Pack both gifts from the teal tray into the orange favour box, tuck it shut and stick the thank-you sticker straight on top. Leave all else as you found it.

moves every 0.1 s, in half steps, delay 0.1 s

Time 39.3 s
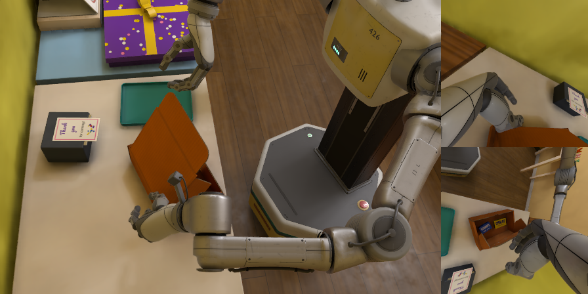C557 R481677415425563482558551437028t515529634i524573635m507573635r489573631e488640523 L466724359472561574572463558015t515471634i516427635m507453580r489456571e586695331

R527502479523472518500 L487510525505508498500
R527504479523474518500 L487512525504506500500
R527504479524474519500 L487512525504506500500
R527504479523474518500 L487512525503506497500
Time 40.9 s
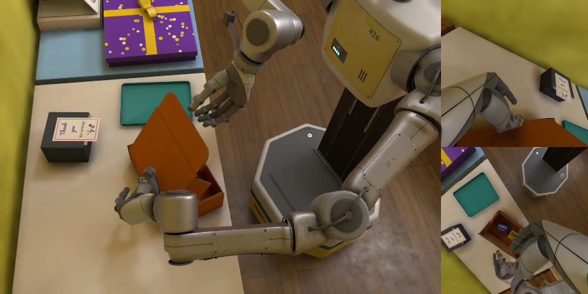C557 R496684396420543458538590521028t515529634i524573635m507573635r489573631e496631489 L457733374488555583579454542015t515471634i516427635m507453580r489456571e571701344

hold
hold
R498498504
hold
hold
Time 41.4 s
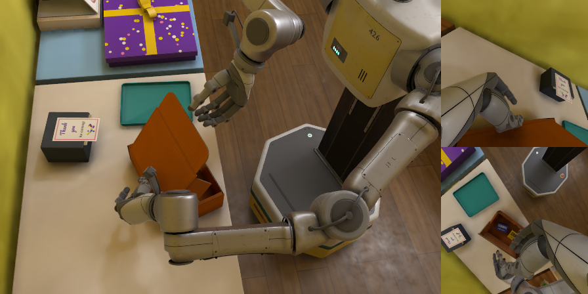C557 R496684396420543458538590520028t515529634i524573635m507573635r489573631e496631489 L457733374487555583578455542015t515471634i516427635m507453580r489456571e571701344

hold
R494512498t501503500i500498500m500498500r500497500 L505504504
R489524495t501506500i500496500m500495500r500495500 L507510505
R485530494r500495500 L505512504
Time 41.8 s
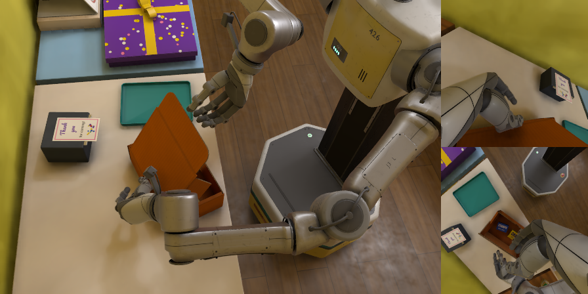C557 R494687396420543458538590520024t515531634i524571635m507571635r489571631e495633488 L458734374487555583579455542015t515471634i516427635m507453580r489456571e572702344

R485526494t501505500i500496500m500495500r500495500 L503510503
R487522494t501504500i500496500m500495500r500495500 L503506503
R490516498t501504500i500496500m500495500r500495500 L505502504
R494510499t501504500i500495500m500495500r500495500 L505500504
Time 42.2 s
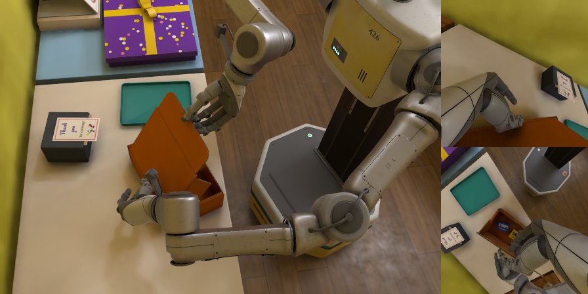C557 R491692394420543458538590520012t516537634i524566635m507565635r489564631e494636487 L458736374487555583579455542015t515471634i516427635m507453580r489456571e572703344

R497504501t501504500i500495500m500495500r500495500 L505500504
Rt501504500i500495500m500495500r500495500
R503500503t501504500i500495500m500498500r500495500
R503502503t500500499i500495500m499500500r500496500 Lt500502500
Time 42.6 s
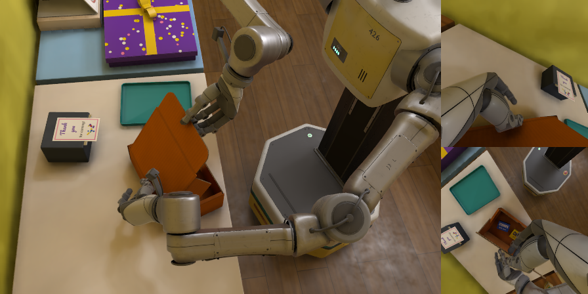C557 R491692394420543458538590520005t517539635i525561636m507561636r489559632e494637487 L459736374487555583578454542014t515470634i516427635m507453580r489456571e573703343

R503502503t500503499i500499499m500498499r500496500
Rt502514495i499495497m500496498r500498499
Rt503525491i498491496m500493497r500497499
Rt504531487i498486494m499492496r500495498 Lt499503501
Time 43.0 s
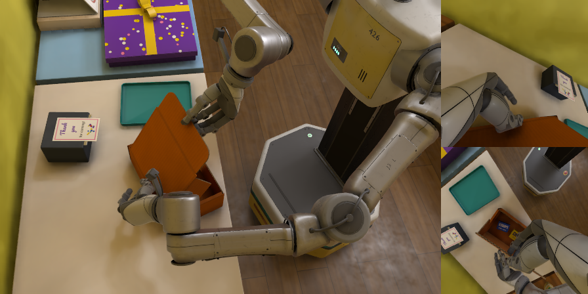C557 R491693394421543458538590520002t517541634i524559635m507560635r489557632e494637487 L459736374487555583578454542014t515470634i516427635m507453580r489456571e572703343

R501498503499500502500t503528488m499491496
Rt503526488r500494497
Rt503526489
R501498503t503526489
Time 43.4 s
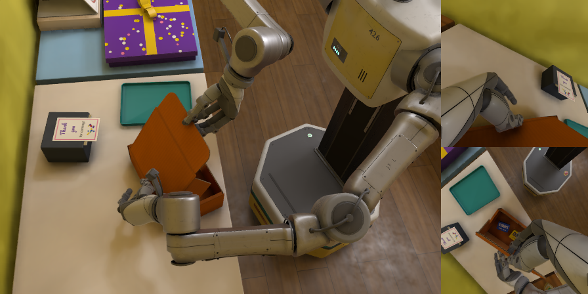C557 R491693394421543457538590521000t517543634i526558635m506559635r488557632e494637487 L459736374487555583578454542014t515470634i516427635m507453580r489456571e572703343

R507508505493500510500t502526489 L505500504t499504500
R513522510488500523500t502526489 L505500504499500502500
R520536513482500532500t502526488 L505500504
R522546514481500535500t502527488i497488495 L505500504498500504500t499505501
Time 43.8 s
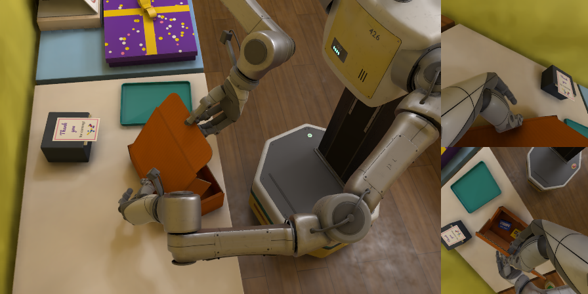C557 R494696395416530455526595515000t517542634i526557634m506558635r488556631e493639486 L459736375487555583579455542013t515469633i516427635m507453580r489456571e573703343

R519554512480500537500t502527488r500496498 Lt499506501
R512558507480500537500t503527488 L503498503t499507502
R503562503478500536500t503527488i497490496m500494497 L505496504t498509502
R497558501481500533500t502527488 L508492506497500501500t498511502
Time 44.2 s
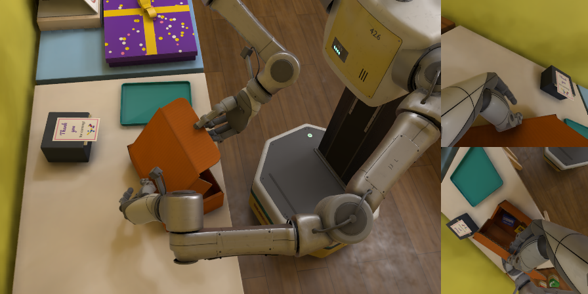C557 R497705397412501453500600500000t517543634i525557634m506557634r488556631e492649480 L459735375486555582579456543009t516466633i516427635m507453580r489456571e574703343

R497538501489500521500t502526489i498489495 L508492506t498513502
R499516502494500508500t502525489r501494497 Lt498513502
Rt501524489m499493496 Lt498513502
Rt501524489 Lt498513502
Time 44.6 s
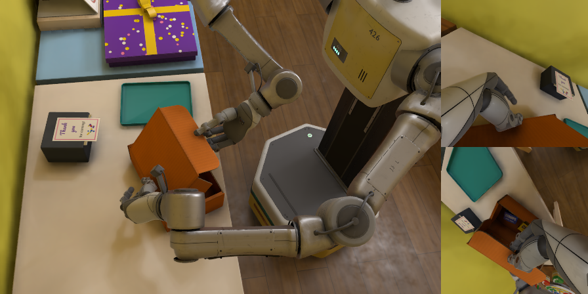C557 R497709397412489453490599495000t518544633i525557635m507558635r489558632e492655477 L460734375486556582579457543012t516468634i516427635m507453580r489456571e575703341

R499502502500500500500t501518493i497491496m499495497r500495498 L506496507t498514502
R498510499496500505500t500506498i499497499m500498499r500498499 L513484510
R498518499493500510500t500499500i501500500m501500500r499500500 L522472516t497514501
R496524498494500508500i501501500m501501500r500501500 L525466517t498514501
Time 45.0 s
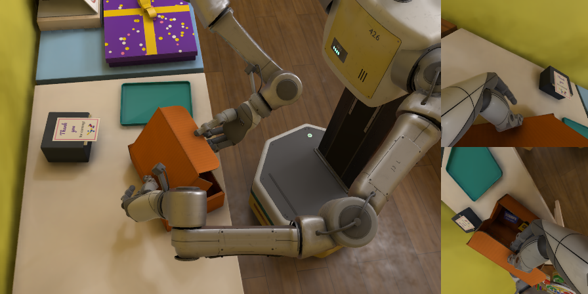C557 R497710397413485454487599493000t517542633i525558635m507558635r489558632e493657475 L462731376485556582579457543014t515470634i516427635m507453580r489456571e576702340

R494524499r500501500 L528466516499502502500t498514501
R490526498t500501500i500502500m500502500r500502500 L526468515
R489526495t500499500i500503500m500504500r500503500 L522472514t498513501
R491524496506500492500t499494500i500507500m500508500r500508499 L518478514499502502500
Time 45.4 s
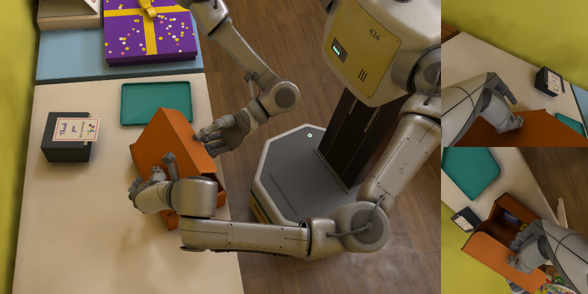C557 R495715396413483454485599492004t517540634i526560635m507560635r489561632e493661474 L466725378485556581580458543017t515473634i516427635m507453580r489456571e580699336

R492524499510500482500t498489499i500510500m499511500r500508499e495496511 L515486511t498511501
R497520501514500471500t498485499i500512500m499511500r500513499 L511492509498500504500
R501518503517500466500t498487500i499508501r500509500 L508498508498500504500t498509501
R505514504520500463500t499491500r500505500 L508500508498500506500
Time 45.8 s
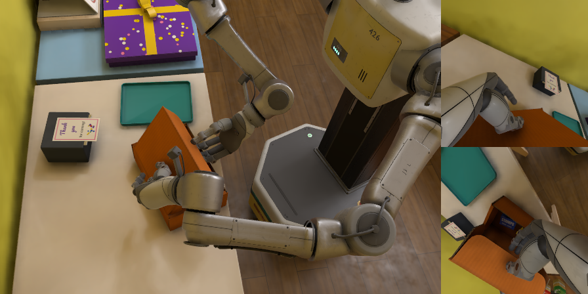C557 R495721396412502453501600501031t514525633i525572635m507573635r489573631e492659477 L468723379484557581581460544018t514475634i516427635m507453580r489456571e582698335

R505508504521500461500 L508502508498502506500t499507501
R507506505521500461500 L508504508497502507500
R508508506519500460500t500502501 L509504508495500507500t499506501
R512510507519500460500t501504501 L511506509494500508500
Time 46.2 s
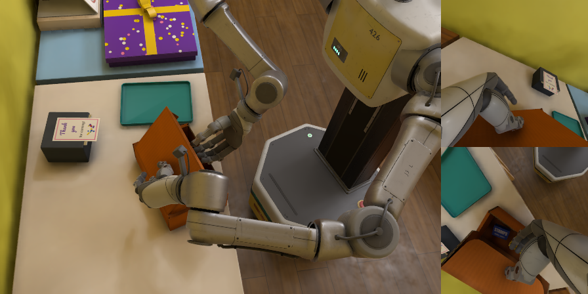C557 R496723397415527455524596513037t514520633i525573636m506574635r489574631e491656480 L469724380482557580582464544018t514475635i516427635m507453580r489456571e583699334

R514512508521500461500t501505501 L511506509493500510500t499505501
R514520508519500465500t501505501 L511508509493500512500t499504501
R513524510516500468500t501504501 L511508509492500514500
R508516508509500478500t500502500 L508506508t500502500
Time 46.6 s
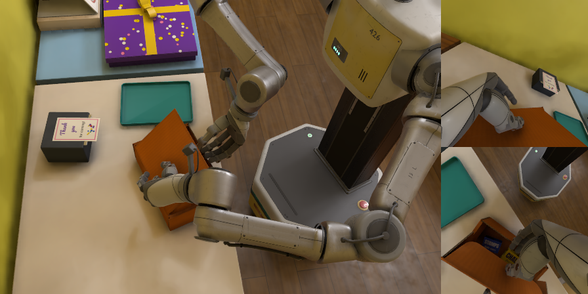C557 R500728399426555461548584526030t515527634i525573636m506574635r489574631e490654483 L471725381477559577585473546019t514475635i516427635m507453580r489456571e588701332

hold
Ri500501500 L502502505t500501500
Lt500500499
R501502503t500498501i500502500 L503502503t500499500
R512502503501502498500t499497501 L507506505499502502500
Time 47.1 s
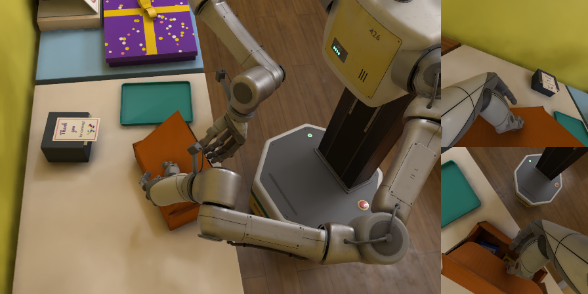C557 R501729399429559462552581527028t515529634i525573636m506574635r489574631e490654483 L471725381476560577585475546018t514474634i516427635m507453580r489456571e588701331

R523504503504504495500i501502500 L513510506498504504500t500499500
R523510503505502493500t499496501 L515512506498504506500t500499500
R514518504503500493500 L513512506494502508500
R508526506503500493500t499495500i500499500 L509512504493500512500
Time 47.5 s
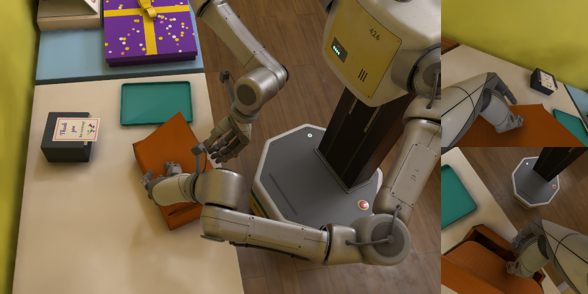C557 R504731400430562464555579529028t515529634i525574635m506574635r489574631e490655481 L473726382476559577587478544014t515470634i516427635m507453580r489456571e591703331

R507526505502500494500t499495500 L509512504493500512500t499503501
R508516506502500496500t499495500 L513516505491500516500
R513502510 L514518508490500519500
R516492524 L514520508490500519500t499504501
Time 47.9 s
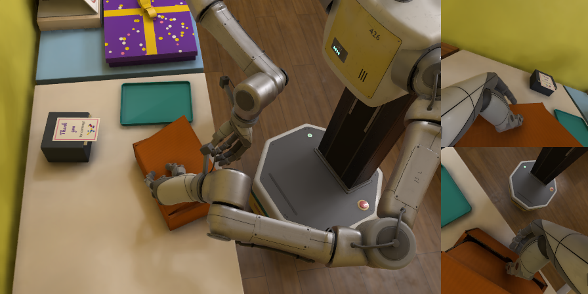C557 R506735401432564465557576530029t515528634i525573635m506574635r489574631e490658481 L474728382470561573588489546013t515469634i516427635m507453580r489456571e595705329

R511486540 L514522508488500519500
R483472549498504504500t500499500 L510520507488500517500t499506501
R453458554499510508500t500503500 L508518506493500512500
R431454555500512511500 L505512504497500507500t499507501
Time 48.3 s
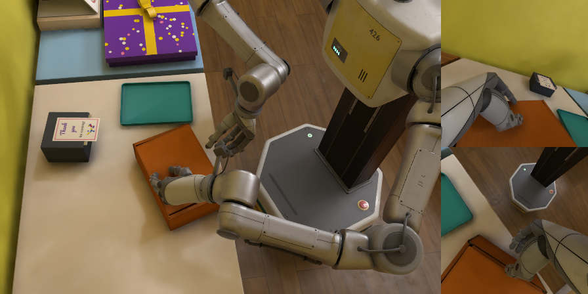C557 R505731408430563466556578528033t514524634i525573635m506574635r489574631e488654490 L476732383462562569589503546013t515469634i516427635m507453580r489456571e599709329

R420458555500512511500e491468568 L503506503
R414466553500514511500e493472567 L499490502t499508501
R410472548497514512500 L499474497
R407486545497516512500 L502464475t499504500
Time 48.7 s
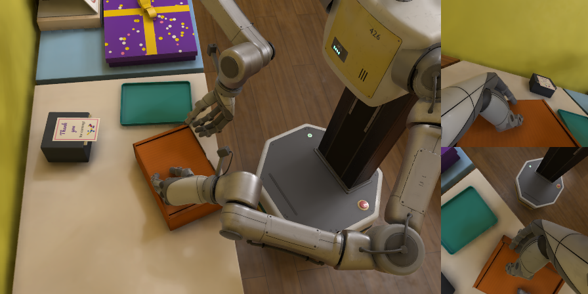C557 R488723419423557472553582523030t515527634i525573635m506574635r489574631e486648504 L476732383461561569589505546018t514474635i516427635m507453580r489456571e599708329

R405496540498516514500 L508466451t500497499
R403510533498516514500 L508478430t501496499
R403520524496516515500 L507488423t501496500
R402532517496518515500 L503496447
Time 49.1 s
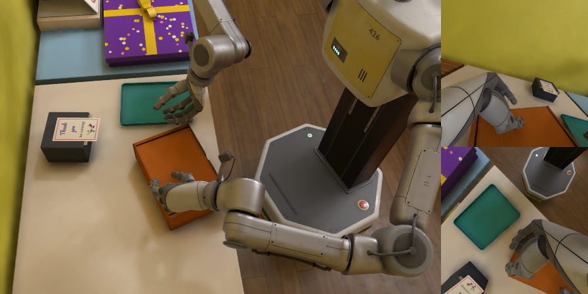C557 R470723426416551479548586516030t515527634i525573635m506574635r489574631e485650510 L477726374461562569589505546017t515474634i516427635m507453580r489456571e602706326

R403540508496520515500 L502498479t500499500
R407546499494522515500
R410548492493520517500
R419538481494516515500
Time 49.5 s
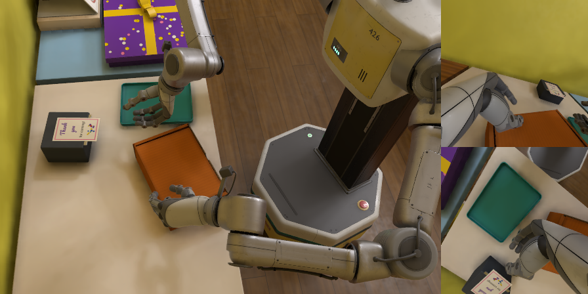C557 R449730429410541490541591507030t515527634i525573635m506574635r489574631e484658510 L477726367461561569589505546015t515472634i516427635m507453580r489456571e604706326

R432526475496512509500e501532452 L501498503
R462512482498506506500
R491502492
hold
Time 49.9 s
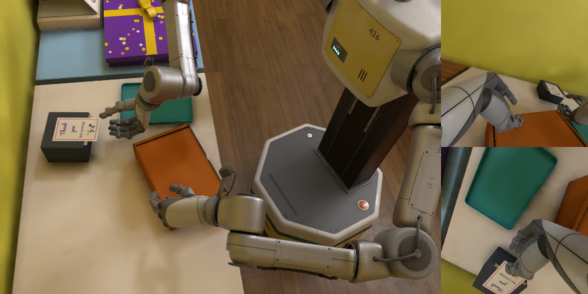C557 R435736425406534498534594501030t515527634i525573635m506574635r489574631e484664503 L477726367461561569589505546015t515472634i516427635m507453580r489456571e604706326

hold
hold
hold
R500500500
R501500498 L501498503
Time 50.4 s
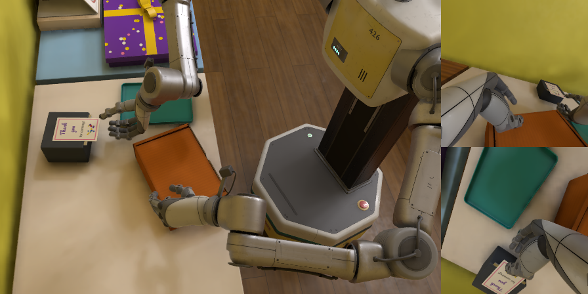C557 R435736425406534497534594501030t515527634i525573635m506574635r489574631e484664503 L477726367461561569589505546015t515472634i516427635m507453580r489456571e604706326

hold
hold
hold
R488496497t501504500i500496500m500497501r500497500
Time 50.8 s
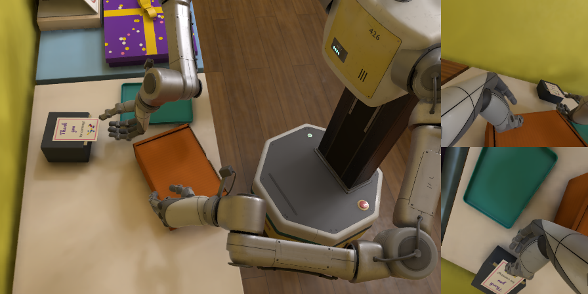C557 R435736424406534497534594501030t515527634i525573635m506574635r489574631e484665503 L477726367461561569589505546015t515472634i516427635m507453580r489456571e604706326

R473494491t501506500i500495500m500496501r500496500
R470496485i500494500m500495500
R473498486t501505500i500494500m500494500r500496500
R482498490t501505500i500494500m500494500r500496500
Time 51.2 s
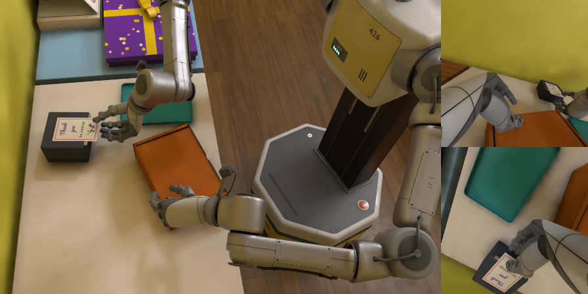C557 R429736421406534498534594501018t516533634i525567636m506568635r489570631e484666499 L477726367461561569589505546015t515472634i516427635m507453580r489456571e604706326

R490496493t501505500i500494500m500495500r500496500
Rt501505500i500494500m500494500r500496500
Rt501505500i500494500m500494500r500496500
Rt501504500i499494500m500494500r500496500
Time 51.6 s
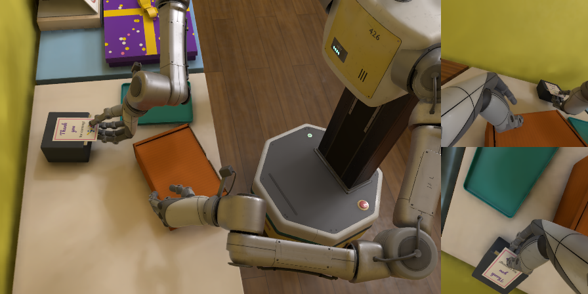C557 R428735420406534497534594501007t517539634i525561636m506562636r489566631e484666498 L477726367461561569589505546015t515472634i516427635m507453580r489456571e604706326

Rt501505500i499495500m500494500r500496500
Rt501504500r500496500
Ri500498499m500499499r500496500
Rt500505498i500496498m500498498r500493500
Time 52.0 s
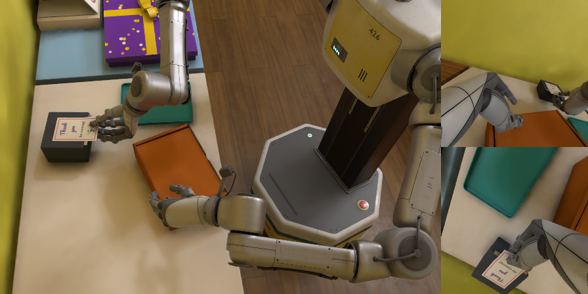C557 R428735420406534497534594501000t517542635i525555636m507557636r489560631e484666498 L477726367461561569589505546015t515472634i516427635m507453580r489456571e604706326

Rt501509497i499495498m500497498r500491500
R501500503t501511496i499493498m500496498
Rt501509496i499495498r500499499
Rt501511496r500497499
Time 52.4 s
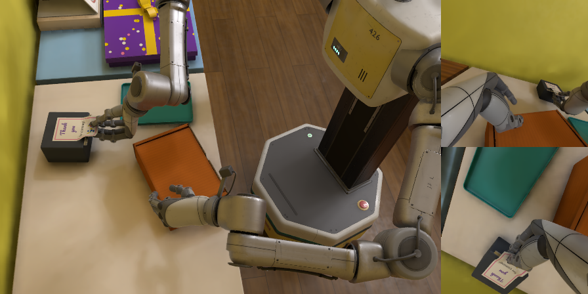C557 R428735420406534497534594501000t517542635i525553635m507556635r489555632e484666498 L477726367461561569589505546015t515472634i516427635m507453580r489456571e604706326

Rt501512495
R502498505t501512496r500498499
R501498507t501511496r500497499
Rt501511497
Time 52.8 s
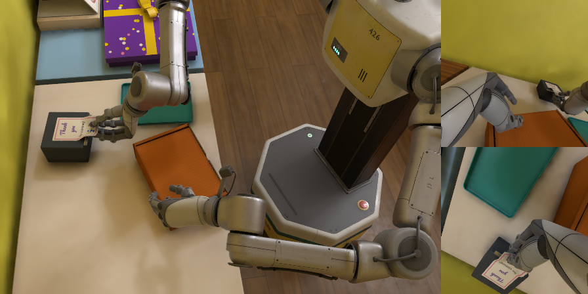C557 R428736420406534497534594501000t517543634i525553635m507556635r488555632e484666498 L477726367461561569589505546015t515472634i516427635m507453580r489456571e604706326

Rt501511496r500498499
Rt501511496r501497499
Rt501511496
R502492505t501511496
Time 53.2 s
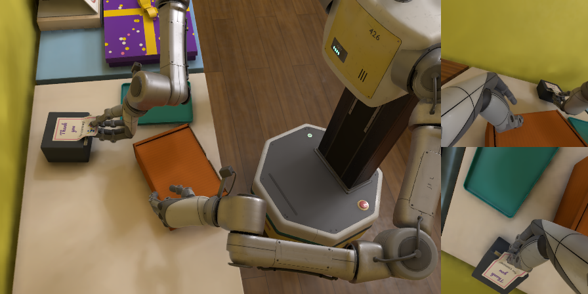C557 R428736420406534497534594501000t517543634i525553635m507556635r489555632e484666498 L477726367461561569589505546015t515472634i516427635m507453580r489456571e604706326

R504480506t501511496r500497498
R508462506t501511496
R515442504t501510497r500498499
R526438500498498499500t500506498i499498499m499500500r500501500
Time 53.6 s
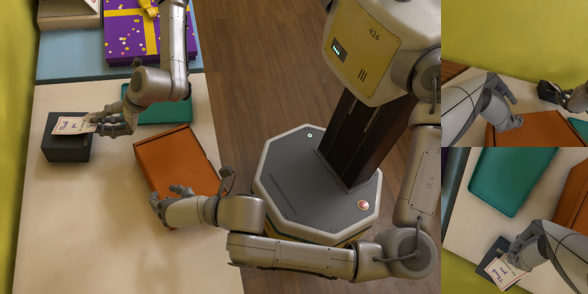C557 R429731421406534497534594501000t517544634i525554635m507555634r489552630e484664499 L477726367461561569589505546015t515472634i516427635m507453580r489456571e604706326

R538450492500494500500t500507498i499497499 L501498503
R555468484500488500500t500508498i499496499
R576476474500482500500t500508497e504478495
R592482468500480500500t500509497i498494498m501499500e506480487
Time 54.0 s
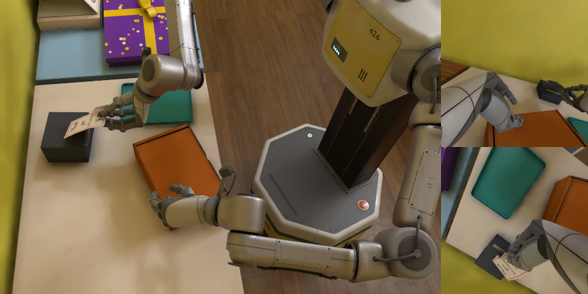C557 R440721417407534489534594504000t518544634i525554636m506556635r489553630e485656502 L477726367461561569589505546015t515472634i516427635m507453580r489456571e604706326

R597484466499478502500t500509497e506484481
R598486464500478500500t500510497m500498500
R597488466500480500500t500510496i499493497m500498499
R597490466500480500500t500510496
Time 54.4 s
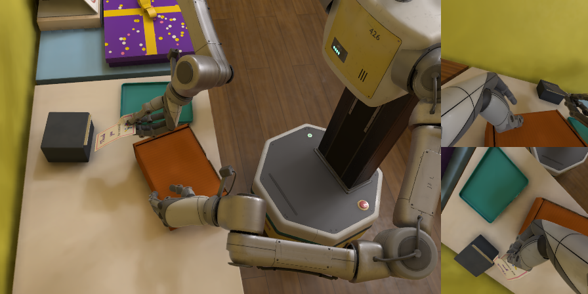C557 R460718409409534475533594509000t518544634i525554636m506555635r489553630e486653498 L477726367461561569589505546015t515472634i516427635m507453580r489456571e604706326

R597492466500480500500t500509496
R597494466501482498500t500510497i498494498
R597494467501482498500t500510497
R591494471501484498500t500510497
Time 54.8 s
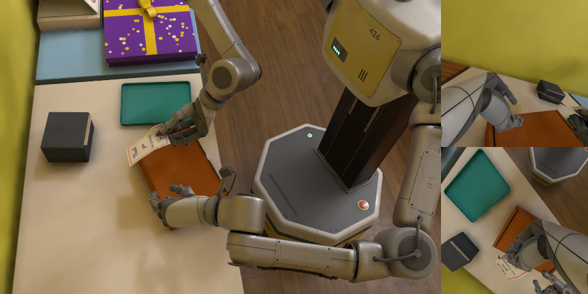C557 R480717401413534463531594513000t518544634i525554636m507555635r489553630e488651490 L477726367461561569589505546015t515472634i516427635m507453580r489456571e604706326

R577496477500486500500t500510497
R555498484500490500500t500510496
R527500494t500510496
Rt500510496
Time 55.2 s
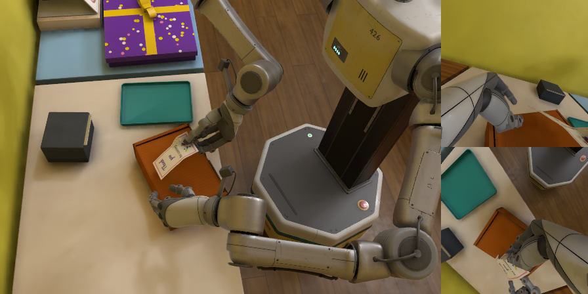C557 R492717397416534457530594516000t518544634i525554636m507555635r489553630e490651485 L477726367461561569589505546015t515472634i516427635m507453580r489456571e604706326

Rt500510497
Rt500510497
Rt500510497
Rt500510496i498493497
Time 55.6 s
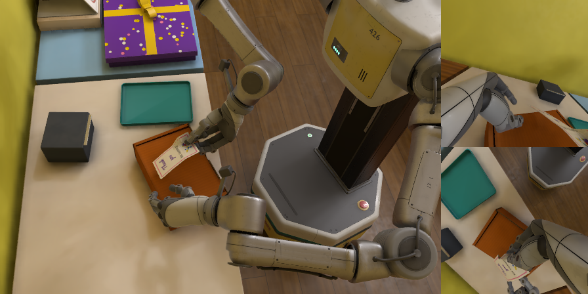C557 R492717397416534457531594516000t518545634i525554636m507555635r489553630e490651485 L477726367461561569589505546015t515472634i516427635m507453580r489456571e604706326

R501496503t500510496m500499500
Rt500510496
Rt500509497
Rt500509496
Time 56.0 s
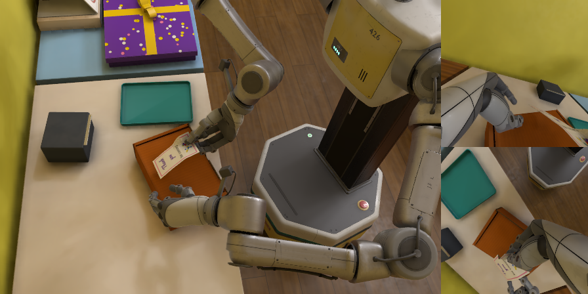C557 R492717397416534457531594516000t518545634i525554635m507555635r489553630e490651485 L477726367461561569589505546015t515472634i516427635m507453580r489456571e604706326

Rt500509496
R502500501502500501500t500510496
R503508499513506506500t500510497
R506518496524510510500t500510497
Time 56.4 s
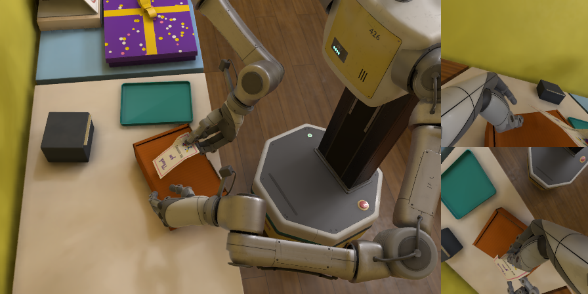C557 R492718397415535460529594519000t518544634i525554635m507555635r489553630e491650482 L477726367461561569589505546015t515472634i516427635m507453580r489456571e604706326

R506526496532502512500t500510497 L499498502
R505528498534494508500t500510497 L498498504
R504526502530490502500t500510497 L496498509
R503522503525490493500t500510496 L494500513
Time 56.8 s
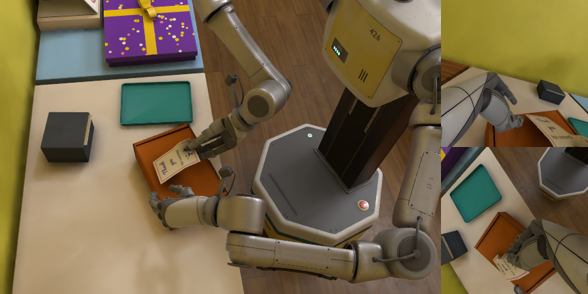C557 R493723396414538466523589540000t518544634i525554635m507555635r489553630e496650471 L476726367461561569589505546015t515472634i516427635m507453580r489456571e603706326

R505518504517494490500t500510496 L494504515
R505512504509498489500t500510496 L493506517
R503506503504500491500t500510496
R501500503502500496500t500510497
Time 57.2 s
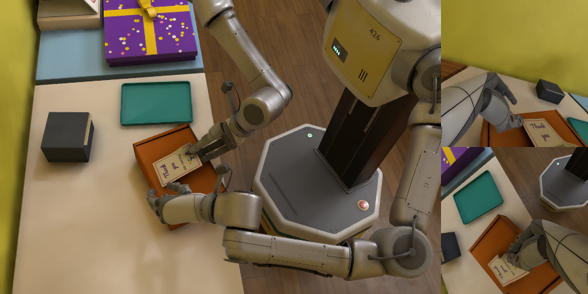C557 R493727396418547467528583548000t518544634i525554635m507555635r489553630e496651470 L475727370461561569589505546015t515472634i516427635m507453580r489456571e601707327

Rt500510497
Rt500510497
Rt500510496 L500498504
R500500504500496500500t500509496 L497504512
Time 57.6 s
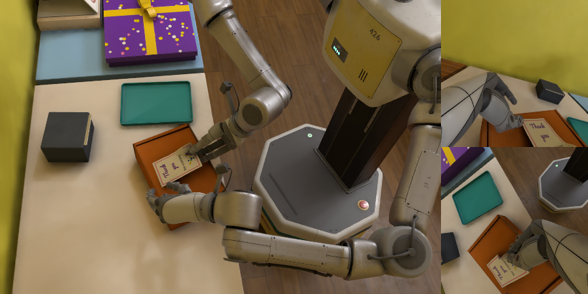C557 R494727396418547468528583548000t518545634i525554635m507555635r489553630e496651470 L475727370461561569589505546015t515472634i516427635m507453580r489456571e601707327

R501500509500492500500t500509496 L495508517
R501498509500490500500t500510497 L494512519
Rt500510497 L494514519
Rt500510497 L496518514
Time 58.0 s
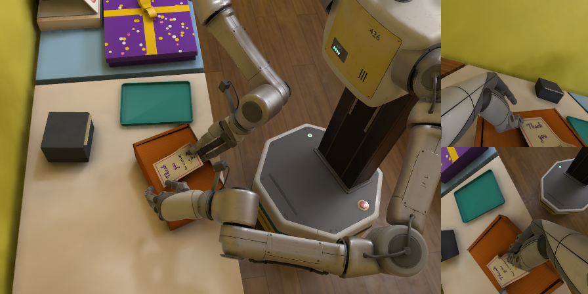C557 R494727397420547463526583550000t518544634i525554635m507555635r489553630e495651472 L474730373461561569589505546015t515472634i516427635m507453580r489456571e600708328

R501498503t500510496 L499518508
Rt500510496 L500512504
Rt500509497 L500506504
Rt500510497
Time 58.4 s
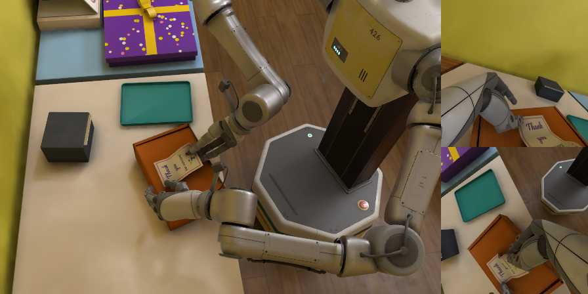C557 R494727397420547463526583550000t518544634i525554635m507555635r489553630e495651472 L473732373461561569589505546015t515471634i516427635m507453580r489456571e599709329

Rt500510497
Rt500507497i499495498
R499496502t500502499i500498500m500499500
R497494501t500499500i500501500m500501500
